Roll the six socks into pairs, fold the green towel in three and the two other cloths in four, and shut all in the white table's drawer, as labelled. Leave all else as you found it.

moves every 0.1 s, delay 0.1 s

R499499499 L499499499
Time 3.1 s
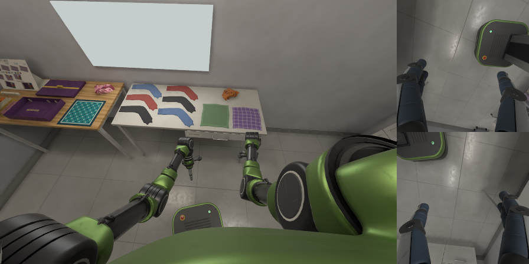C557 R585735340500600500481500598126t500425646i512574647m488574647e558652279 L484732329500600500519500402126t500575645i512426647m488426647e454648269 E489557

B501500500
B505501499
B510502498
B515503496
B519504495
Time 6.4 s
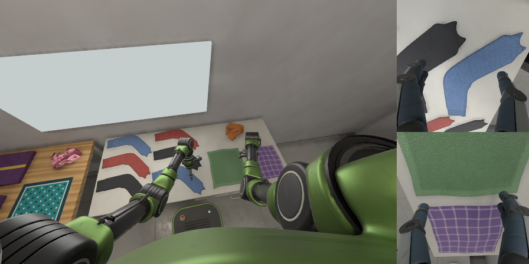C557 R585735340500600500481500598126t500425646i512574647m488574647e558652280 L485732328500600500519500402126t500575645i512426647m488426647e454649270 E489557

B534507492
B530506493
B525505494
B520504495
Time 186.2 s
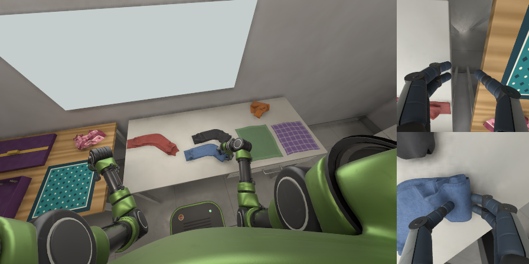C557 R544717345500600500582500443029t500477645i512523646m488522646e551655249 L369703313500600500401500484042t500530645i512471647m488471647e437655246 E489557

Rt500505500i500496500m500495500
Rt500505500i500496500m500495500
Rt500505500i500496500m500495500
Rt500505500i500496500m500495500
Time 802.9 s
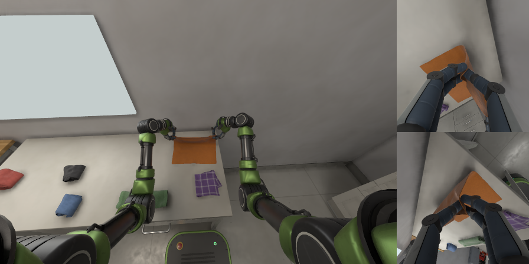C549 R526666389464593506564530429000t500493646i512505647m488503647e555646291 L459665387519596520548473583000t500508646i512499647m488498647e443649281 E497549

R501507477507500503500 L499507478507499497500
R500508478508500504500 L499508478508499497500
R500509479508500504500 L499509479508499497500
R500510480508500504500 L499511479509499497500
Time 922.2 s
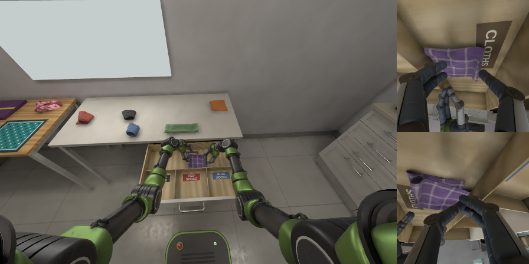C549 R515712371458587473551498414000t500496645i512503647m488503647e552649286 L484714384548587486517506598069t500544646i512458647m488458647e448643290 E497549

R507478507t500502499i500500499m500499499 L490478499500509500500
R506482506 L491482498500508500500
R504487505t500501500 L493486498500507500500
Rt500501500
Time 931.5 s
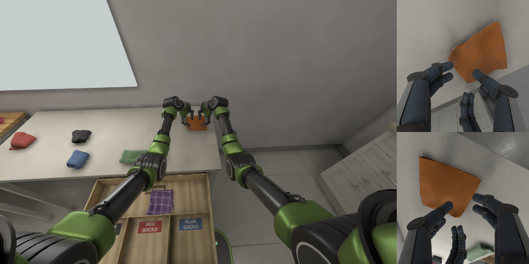C549 R506662420478597508550518415035t500473645i512526647m488525647e542625316 L485662419522597509548482586035t500527646i512474647m488474646e454622314 E497549

R496515510 L503516509
R497517507 L502517507
R499518505 L500518504
R500519503 L500518502
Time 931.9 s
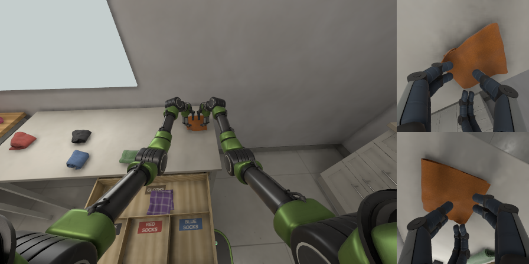C549 R504667424479597508550518415035t500473645i512526647m488525647e541621319 L487667423521597508549482586035t500527646i512474647m488474646e455617317 E497549

R500516501 L500516501
R500512500 L500512500
hold
hold
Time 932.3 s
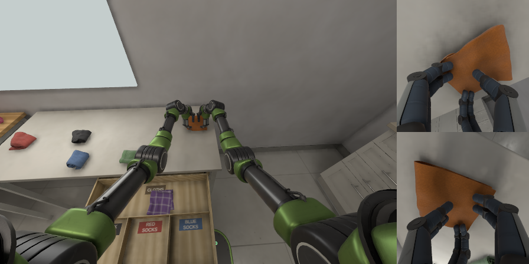C549 R504673425479597508549518415035t500473645i512526647m488525647e541620320 L487673424521597508548482586035t500527646i512474647m488474646e455615318 E497549

hold
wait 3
L500499497
hold
hold
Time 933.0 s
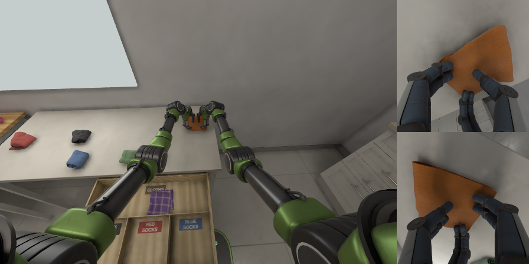C549 R504674425479597509549518415035t500473645i512526647m488525647e541620320 L487674424521597509548482586035t500527646i512474647m488474646e455616318 E497549

hold
hold
R500499494 L500499494
R500499488 L500499489
R501499481 L500499481
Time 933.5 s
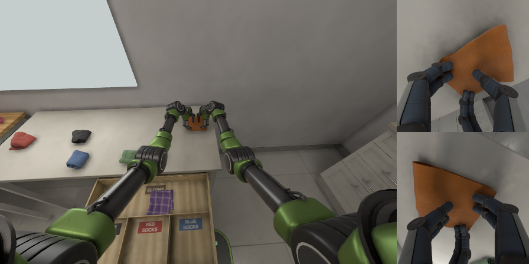C549 R504674425479597509549518415035t500473645i512526647m488525647e541622319 L487674423521597509548482586035t500527646i512474647m488474646e455618317 E497549

R501499476 L501498477
R501499474 L501499474
R501500474 L501499474
R500500474 L500499474
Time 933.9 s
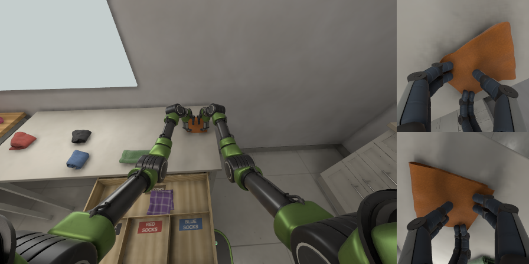C549 R505674418479597509549519415035t500473645i512526647m488525647e542630312 L487674417521597509548482586035t500527646i512474647m488474646e454627310 E497549

R500499474 L500499474
R500499474 L500499474
R501499474 L501500473
R501500474 L501500473
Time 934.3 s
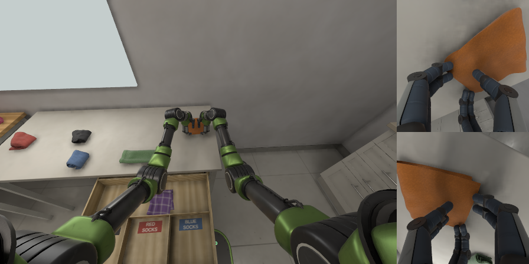C549 R505674410479597509549519415035t500473645i512526647m488525647e542636304 L487674408521597509548482586035t500527646i512474647m488474646e454634302 E497549

R501500474 L501500474
R500499474 L501499474
R500499474 L501499474
R500499474 L501499474
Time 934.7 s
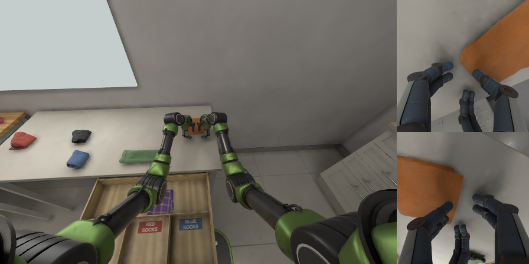C549 R505674401479597509549519415035t500473645i512526647m488525647e543642297 L487674400521597509548482586035t500527646i512474647m488474646e453640295 E497549

R501500474 L500500474
R501499474 L500500474
R501499475 L500499475
R501499479 L501499479
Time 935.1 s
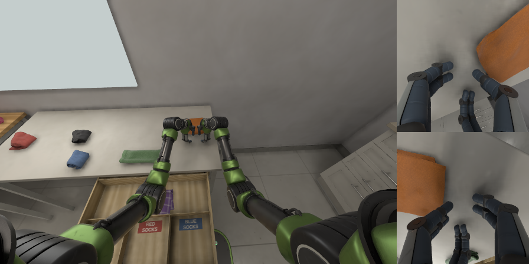C549 R505674393479597509549519415035t500473645i512526647m488525647e544646291 L487674392521597509548482586035t500527646i512474647m488474646e452645288 E497549

R500500484 L501499484
R500499491
R500500495
hold
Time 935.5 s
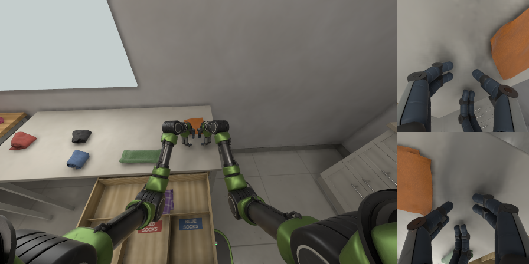C549 R505674389479597509549519415035t500473645i512526647m488525647e545648288 L488674387521597509548482586035t500527646i512474647m488474646e452646285 E497549

hold
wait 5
R500496503 L500496503
R500492508 L500492508
R500487515 L499487513
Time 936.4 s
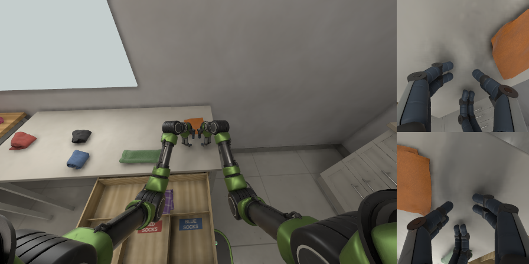C549 R505674388479597509549518415035t500473645i512526647m488525647e545648288 L488674387521597509548482586035t500527646i512474647m488474646e452646285 E497549

R500485519 L499485517
R500485523 L499485520
R500487525 L500488522
R500492526 L500492523
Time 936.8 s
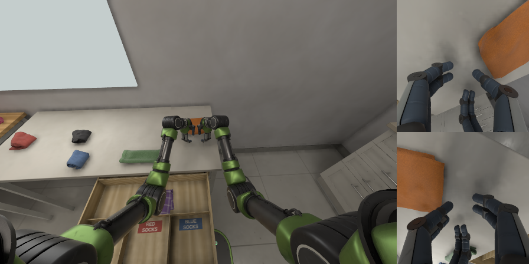C549 R505669395479597508550518415035t500473645i512526647m488525647e543643296 L488669393521597508548482586035t500527646i512474647m488474646e453642293 E497549

R499495527 L500496523
R499498527 L500498524
R499500528 L500499524
R500501528 L500500524
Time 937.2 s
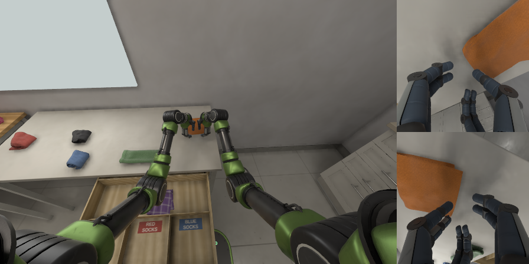C549 R505668403479597508550518415035t500473645i512526647m488525647e543639302 L487668400521597508549482586035t500527646i512474647m488474646e453638298 E497549

R500501528 L500501524
R499501527 L500502524
R499503526 L500503524
R500509523 L499509521
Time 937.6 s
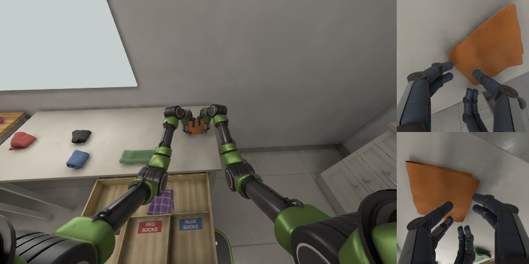C549 R505669413479597508550518415035t500473645i512526647m488525647e542632309 L488668409521597508549482586035t500527646i512474647m488474646e454632304 E497549

R500515519 L499514517
R500516512 L499516511
R500513507 L500513507
hold
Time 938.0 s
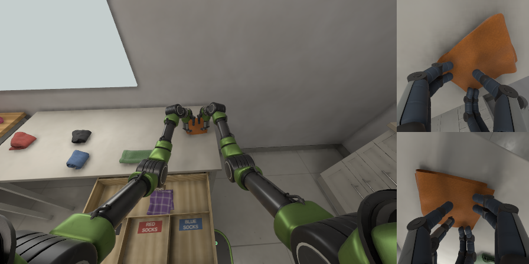C549 R505673420479597508550518415035t500473645i512526647m488525647e541626315 L487673415521597508549482586035t500527646i512474647m488474646e454626310 E497549

R500503500 L500503500
hold
L500501499
hold
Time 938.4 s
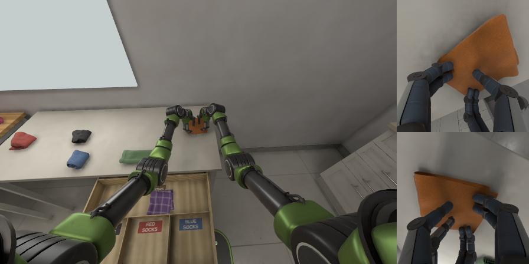C549 R505675421479597509549518415035t500473645i512526647m488525647e541625316 L487674416521597509548482586035t500527646i512474647m488474646e454626311 E497549

hold
R500500495 L500500495
R500500490 L500500491
R500501484 L500500486i500499500
R500500480 L500500482
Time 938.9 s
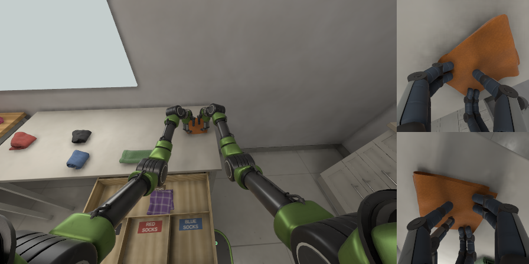C549 R505675420479597509550518415035t500473645i512524646m488525647e541628314 L487675415521597509548482586034t500527646i512476646m488474646e454628309 E497549

R500500477i500503501 L500500479
R500500476 L500500479i500497501
R500500477i500504501 L500500479i500497501
R500500477 L500500480i500496501
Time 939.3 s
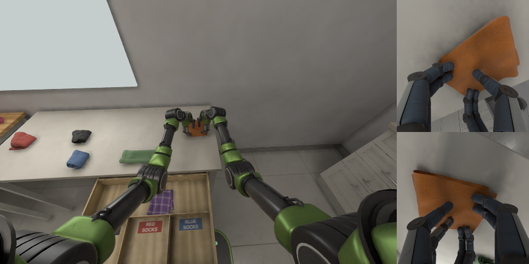C549 R505675414479597509549519415035t500473645i512524646m488525647e542633309 L487675410521597509548482586034t500527646i512476646m488474646e454632304 E497549

R499501477i500504501 L500500480
R499501476i500504501 L500500480
R499501476i500504501 L500500479i500496501
R500501476 L500500479
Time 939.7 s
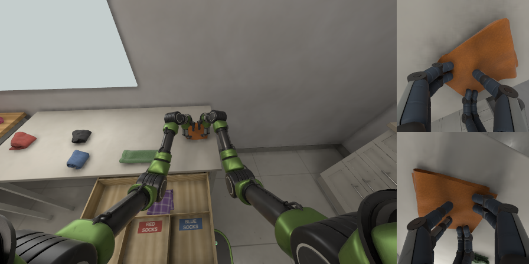C549 R505675406479597509549519415035t500473645i512525646m488525647e543639301 L487675403521597509548482586035t500527646i512475646m488474646e453638297 E497549

R500501477i500505501 L500500480i500496501
R500501477 L500501480
R499501477 L500501480i500496501
R499501476 L500501479
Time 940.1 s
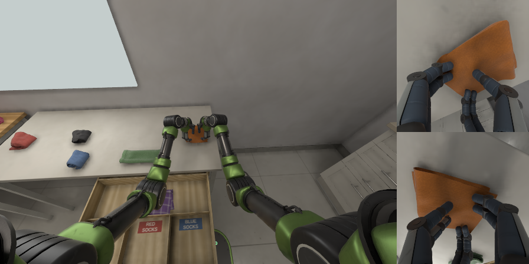C549 R505675400479597509549519415035t500473645i512525646m488525647e543642297 L487675397521597509548482586035t500527646i512474646m488474646e453641293 E497549

R500501476i500505501 L500501479
R500501477i500505502 L500501480
R500501481i500506502 L500501483500500500500
R499501486 L500501488
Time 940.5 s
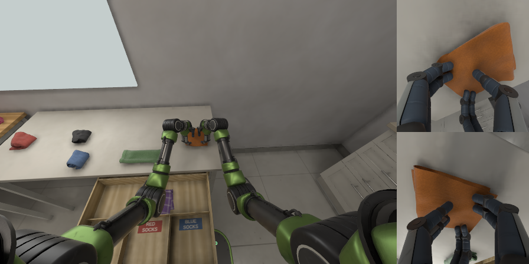C549 R505675392479597509549519415035t500473645i512525646m488525647e544647290 L487675390521597509549482586035t500527646i512475646m488474646e452645287 E497549

R499501491 L500501493
hold
Li500495502
hold
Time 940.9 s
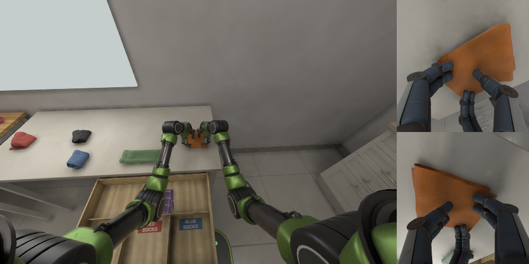C549 R505675389479597509550519415035t500473645i512526647m488525647e544647288 L487675388521597509549482586035t500527646i512475646m488474646e452646286 E497549

hold
R500496499 L500495500
R500490501499500500500 L499489501
R500484506498500499500 L499483506499500501500i500495501
R500481512497499498500i500501500 L497481512497500502500i500499500
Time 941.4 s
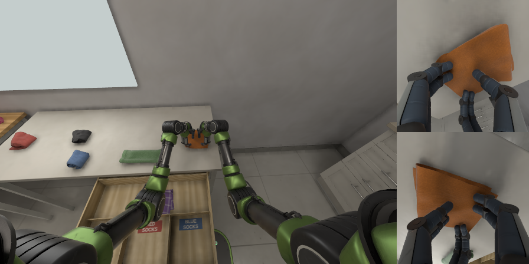C549 R505674389479597508550518415037t500473645i512529648m488525647e544647289 L487674388521597509549482586036t500527646i512472648m488474646e452646286 E497549

R499483520494499496500i500497499 L494484519493501504500i500503499
R499488525490498494500i500496499 L491488524490502505500
R499492529488498493500i500496499 L490492526488502506500i500503499
R499494530488498493500 L490494527488502507500
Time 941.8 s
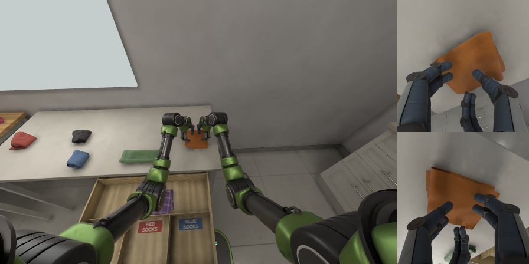C549 R505669395483598502551511415037t500473645i512528647m488525647e542641298 L485669393517598502550489586036t500527646i512472647m488474646e453640295 E497549

R500496529491498495500 L492496526490502506500
R500498528494499496500 L494498526494501504500
R501503526 L497503525
R500508524499500499500 L498508524499500501500
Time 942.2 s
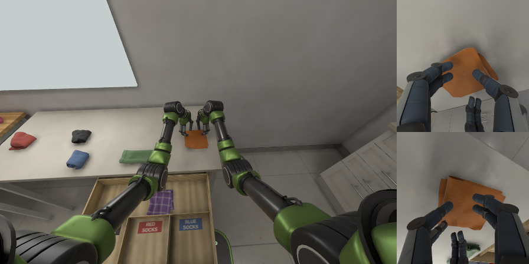C549 R505668405490599489553496415036t500473645i512526647m488525647e539626314 L482668403511599489552504585036t500527646i512473647m488474646e455626310 E497549

R500510519 L499510519
R500508513 L499508514
R501505507 L500505507
hold
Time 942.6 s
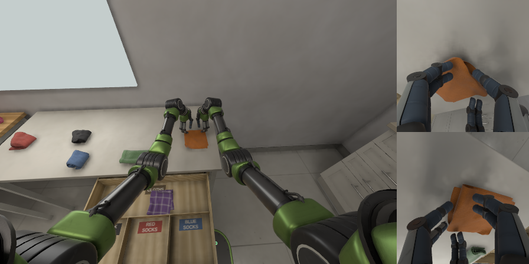C549 R505671412490599488553495416036t500473645i512526647m488525647e538621319 L482671409510599488552505585036t500527646i512474647m488474646e455620315 E497549

hold
hold
R499500501501500499500t500497500i500503500m500504500 L502500498501500500500t500503500i500498500m500497500
R499502503502500499500 L503502497502500501500
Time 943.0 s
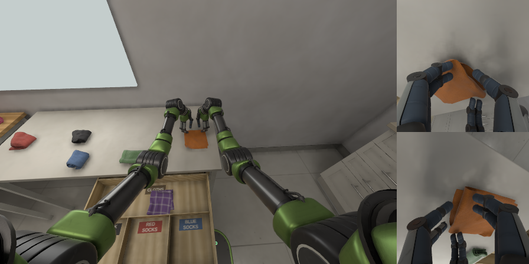C549 R505671412490599489553496415036t500473645i512526647m488526647e538621319 L482671410510599489552505585036t500527646i512473647m488474646e455620315 E497549

R499505503m500503500 L503505497t500503500i500498500m500497500
R500508502 L502508497
R500510500 L501510498
R500510499 L500511499
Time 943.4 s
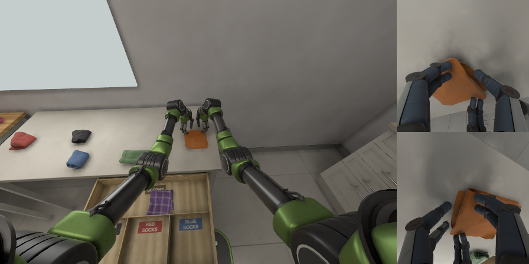C549 R505673414491599490553496415042t500470645i512529647m488529647e538620319 L483673409509599490552504585041t500530646i512472647m488471646e456621314 E497549

R500509499 L500509499
R500507499 L500507499
hold
hold
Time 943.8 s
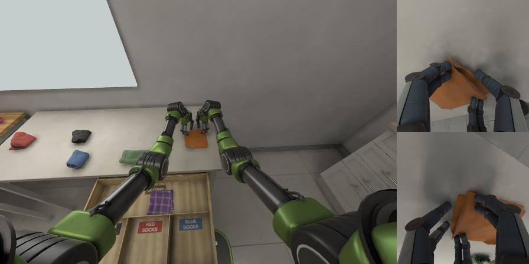C549 R505676414491599490553496415042t500470645i512529647m488529647e538620320 L483676409509599490552504585042t500530646i512471647m488471646e456621314 E497549

hold
hold
R500502498500500499500 L500500500499500499500
R500502498499500497500 L500500499497500499500
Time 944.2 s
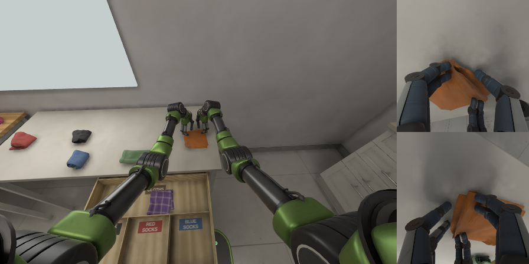C549 R505676414491599490553496415042t500470645i512530646m488529647e538620320 L483676410509599490552504585042t500530646i512471647m488471646e456621314 E497549

R500502499499500496500 L500501500495501498500
R499502499499500496500i500499501 L500501500494501498500
R500502499499500497500
R500502498
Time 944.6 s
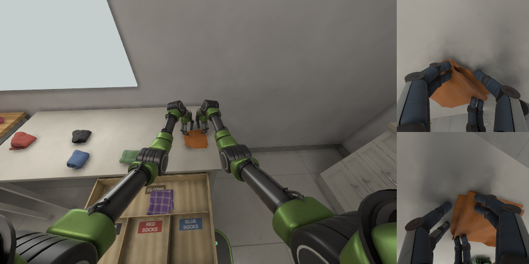C549 R505676414495599489553493415041t500471645i512529647m488529647e537618321 L483676410511598485553507585041t500529645i512471647m488471646e456618317 E497549

Rt500499501
Ri500499500 Lt500501500
hold
Rt500498501
R501502498501500501500 L500501498501500500500
R501502498503500502500 L500501497503500500500t500502501
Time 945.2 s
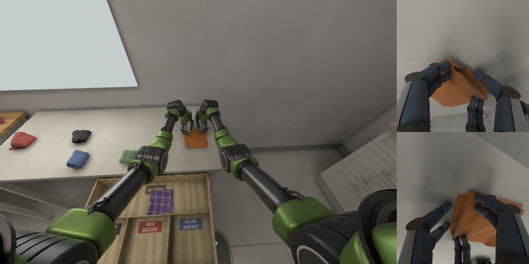C549 R505676414496599489553493415041t500471645i512529647m488529647e536618321 L483676410511598484553508585041t500529645i512471647m488471646e455616318 E497549

R501502498504500502500 L499500497504499500500
Ri500499499
hold
Rt500500499 L500500499
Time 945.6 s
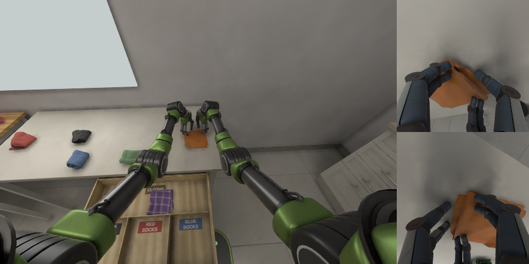C549 R505676414494600492553497415042t500469646i512529647m488529647e537621319 L483676410511599488552505585042t500531646i512471647m488471646e455620316 E497549

hold
Rt500501499
Rt500505500i500497501m500496500 Lt500495500i500504500m500504500
R500501498i500496501m500495500 Lt500494500i500505500m500505500
Rt500504500 Li500505500
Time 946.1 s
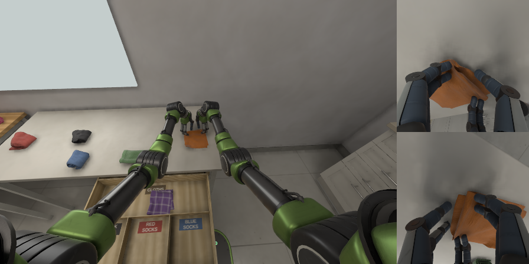C549 R505676414494600492553497415039t500472645i512528646m488528647e537621319 L483676410511599488552505585039t500529646i512473647m488473646e455620315 E497549

Rt500505500i500496500m500495500 Lt500494500i500505500m500505500
Rt500505500i500495500m500495500 Lt500494500i500505500m500505500
Rt500505500m500495500 Lt500494500i500505500
Rt500505500i500496500m500495500 Lt500494500i500505500m500505500
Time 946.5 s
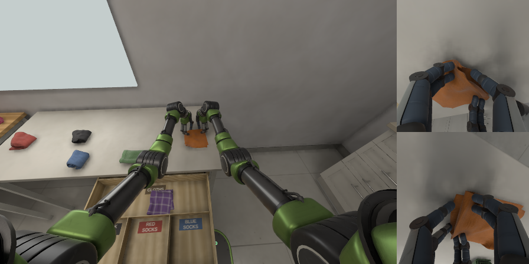C549 R505676414494600492553497415027t500478645i512523646m488522647e537621319 L483676410511599488552505585025t500521646i512478647m488479646e455620315 E497549

Rt500505500i500496500m500495500 Lt500494499i500505500m500504500
Rt500505500i500496501m500495500 Lt500494499i500505500m500505500
Rt500505500m500495500 Lt500494500i500505500m500505500
Rt500505500i500496501m500494500 Li500505500m500505500
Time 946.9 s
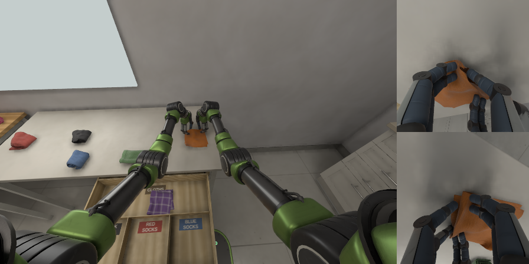C549 R505676414494600493553497415019t500483646i512520646m488518647e537621319 L483676410511599488552505585015t500515645i512482647m488483646e455620316 E497549

Rt500505500i500495500m500494500 Lt500495500i500505500m500505500
Rt500505500i500495500m500494500 Lt500494500i500505500m500505500
Rt500506500i500495500m500493499 Lt500494500i500505500m500505500
Rt500506499i500496500m500493499 Lt500494500i500506500m500505500
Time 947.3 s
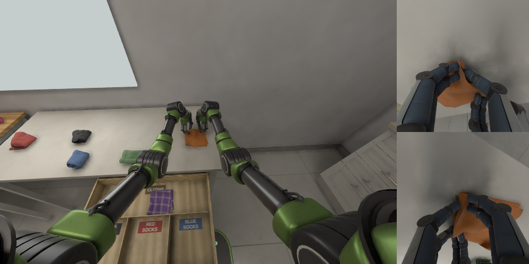C549 R505676414494600493553497415010t500487646i512516646m488514647e537621319 L483676410511599488552505585006t500510646i512486647m488489647e455620316 E497549

Rt500507499i500495500m500493499 Lt500493499i500506500m500505500
Rt500507499m500494499 Lt500493499i500506500m500506500
Rt500506500i500495501m500494500 Lt500497499i500502499m500506499
Rt500506499i500495500m500494499 Li500501499m500507499
